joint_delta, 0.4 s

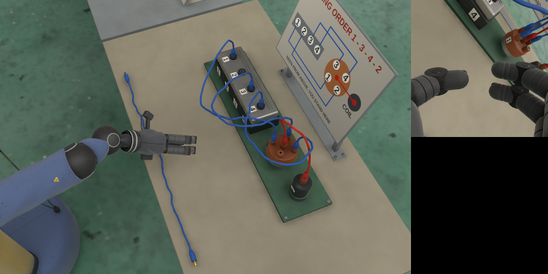R joints -54 -1 58 122 -12 -36 96, 58 -835 157, 33 -74 -59, -45 -67 59, 26, tips 0 -25 159, 15 23 160, -15 23 160. Torso joints 930. Base. Camera -581 -920 1251, 52 2 -85, 3 -100 -1

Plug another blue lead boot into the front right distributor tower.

R500524651437156536559501t500500500i500500500m500500500
